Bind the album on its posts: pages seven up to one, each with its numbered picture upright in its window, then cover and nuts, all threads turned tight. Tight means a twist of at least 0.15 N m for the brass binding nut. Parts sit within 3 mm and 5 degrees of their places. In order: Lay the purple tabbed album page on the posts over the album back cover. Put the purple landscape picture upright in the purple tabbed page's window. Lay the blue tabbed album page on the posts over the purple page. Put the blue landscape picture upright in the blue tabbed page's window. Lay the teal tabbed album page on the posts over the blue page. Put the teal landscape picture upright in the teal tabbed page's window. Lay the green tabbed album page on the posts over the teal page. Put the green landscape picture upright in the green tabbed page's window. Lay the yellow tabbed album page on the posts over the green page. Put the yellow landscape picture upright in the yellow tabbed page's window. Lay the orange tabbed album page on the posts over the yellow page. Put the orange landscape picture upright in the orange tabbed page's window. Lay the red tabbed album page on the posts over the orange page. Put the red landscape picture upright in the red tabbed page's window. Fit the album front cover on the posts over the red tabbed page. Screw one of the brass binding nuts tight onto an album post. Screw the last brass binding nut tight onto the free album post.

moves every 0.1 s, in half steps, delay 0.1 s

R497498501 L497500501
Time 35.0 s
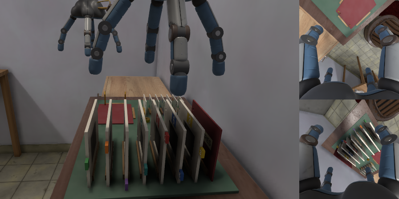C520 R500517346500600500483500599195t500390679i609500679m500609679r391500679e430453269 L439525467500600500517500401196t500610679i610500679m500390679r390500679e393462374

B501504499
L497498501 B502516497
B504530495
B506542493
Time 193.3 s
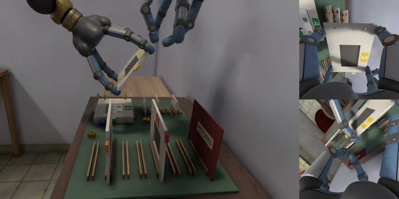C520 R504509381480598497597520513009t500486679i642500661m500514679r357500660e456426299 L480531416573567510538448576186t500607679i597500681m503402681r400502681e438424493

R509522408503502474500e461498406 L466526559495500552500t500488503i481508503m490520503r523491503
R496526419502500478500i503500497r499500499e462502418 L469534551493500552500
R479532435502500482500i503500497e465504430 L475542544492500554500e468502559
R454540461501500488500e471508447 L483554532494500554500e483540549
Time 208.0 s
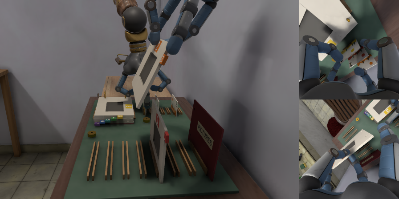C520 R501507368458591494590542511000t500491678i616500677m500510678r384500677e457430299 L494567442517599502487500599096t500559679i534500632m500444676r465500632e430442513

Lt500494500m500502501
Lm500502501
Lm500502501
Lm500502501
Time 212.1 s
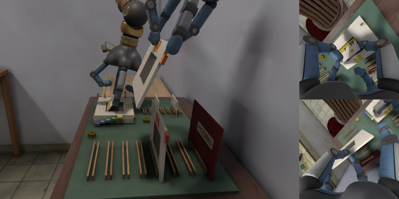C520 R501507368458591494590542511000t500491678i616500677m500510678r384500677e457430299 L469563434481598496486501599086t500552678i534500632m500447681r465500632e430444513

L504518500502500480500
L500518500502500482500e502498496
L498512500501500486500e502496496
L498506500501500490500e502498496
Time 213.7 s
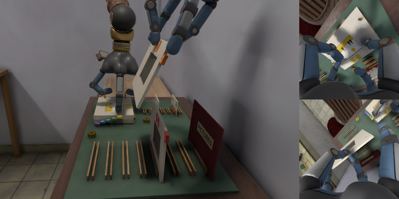C520 R501507368458591494590542511000t500491678i616500677m500510678r384500677e457430299 L470568434496600498486501599102t500563679i534500632m501443680r465500632e430442513

Lt500497500m500494501
hold
Lm500494501
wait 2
L496492500500502500500
L496482500502504498500m500496500
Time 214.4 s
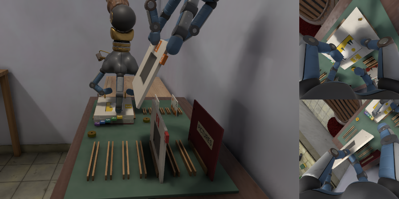C520 R501507368458591494590542511000t500491678i616500677m500510678r384500677e457430299 L470567434496600497487502599104t500561679i534500632m501438681r465500632e429441513

L498468500503510490500m500500499
L494460497504520480500
L488462497509530469500t500499500m499501499
L481466494514538461500
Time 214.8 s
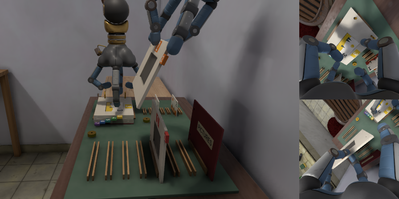C520 R501507368458591494590542511000t500491678i616500677m500510678r384500677e457430299 L470560434510599502501498600104t500561679i534500632m500438680r465500632e428433514

L467468485516540457500m500500499
L454472475519540456500m500500499
L445478470521538456500
L443480468521534456500e534518445
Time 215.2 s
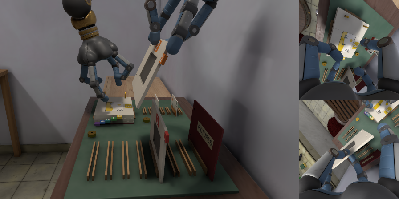C520 R501507368458591494590542511000t500491678i616500677m500510678r384500677e457430299 L462553430543590507528479594103t500560679i534500632m500438679r465500632e431428508

L453484473516526463500e532522443
L468488481511518475500
L483494492507510487500
L492498499
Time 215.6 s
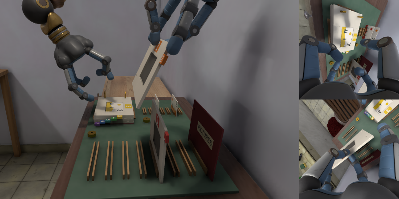C520 R501507368458591494590542511000t500491678i616500677m500510678r384500677e457430299 L456550425561579507536464586103t500560679i534500632m500438679r465500632e437432499

hold
hold
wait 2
Lt500504501i502500505m500496501r498500505
Lt500524502i519500526m500477501r481500526
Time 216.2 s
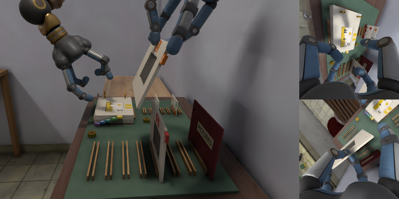C520 R501507368458591494590542511000t500491678i616500677m500510678r384500677e457430299 L456550425561579508536464586103t500560679i534500632m500438679r465500632e437432499

Lt500550496i559500540m500450495r441500540
Lt500563483i585500527m500436484r416500527
Lt500550479i583500502m500447481r418500502
Lt500528484i550500489
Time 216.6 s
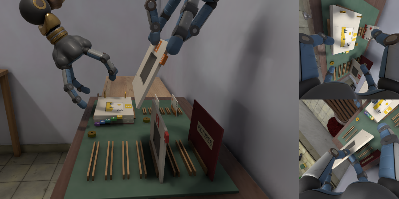C520 R501507368458591494590542511000t500491678i616500677m500510678r384500677e457430299 L456550425561579508536464586196t500619670i603500673m500382672r397500673e437432499

Li522500490r478500491
Li506500496
hold
hold
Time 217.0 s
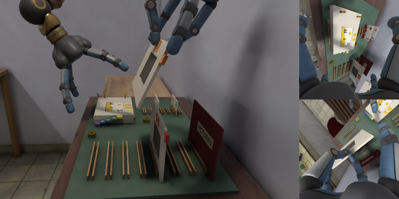C520 R501507368458591494590542511000t500491678i616500677m500510678r384500677e457430299 L456550425561579508536464586196t500637660i637500662m500362662r362500662e437432499

L499486492500500496500t500489509i495500502m500505502r505500502
L504470482503502494500t500485512i489500506m500511506r512500506
R495498506 L509446471505504490500t500487510i487500508m500513508r513500507
R495498514 L512426461507506487500t500490507i488500508m500512508r512500507e510450457
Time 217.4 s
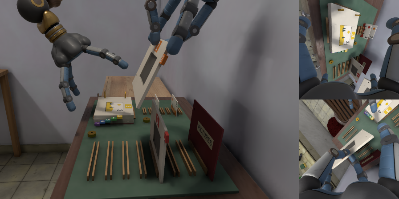C520 R501507368458591494590542511000t500491678i616500677m500510678r384500677e457430299 L457546423563577508536462585196t500625669i630500666m500370666r370500666e438429495

R492500535 L515416455510506485500i494500504m500507504r506500504e510442443
R490500559502500500500 L517412451510508483500t500500501i495500504m500506504r504500503e506450446
R485502585502500502500 L517412451510508483500t500500501i496500503m500505503r503500503e503482468
R484500601 L521418456510506483500t500499501r504500503e504488476
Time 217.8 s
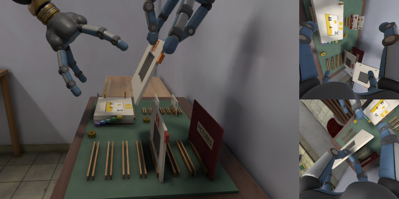C520 R500508378458590495590543511000t500491678i616500677m500510678r384500677e459432307 L461527412572569509536452580196t500620673i621500672m500380672r378500671e440419485

R483502609500498502500 L530442467508504479500t500498500i495500502m500503501
R483502603e517518590 L541466474507504475500t500490503i483500506m500514505r515500505
R485502585e510512575 L556498486505502470500t500498500i496500502m500502501r504500502
R487500565502500500500e508508563 L565520497503502470500t500494503i489500504m500509504r511500504
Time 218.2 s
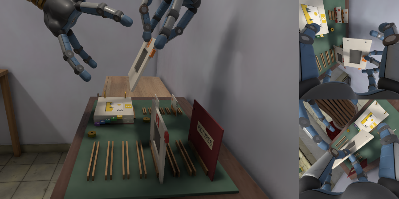C520 R496509401456590494589544512000t500491678i616500677m500510678r384500677e462434324 L470516405582556511530441575196t500613675i610500677m500389676r388500676e442418476

R492500539 L562530502502500476500t500505499i509500497m500493498r494500498
R494498517 L554528504502500484500
L540522504
L528516505e500508504
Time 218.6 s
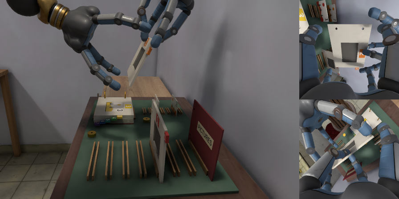C520 R495509408456590495589545512000t500491678i616500677m500510678r384500677e462434329 L484521406590542512521436574196t500617675i616500676m500384675r384500675e444425473

L516508504i501500499
hold
L500500502
hold
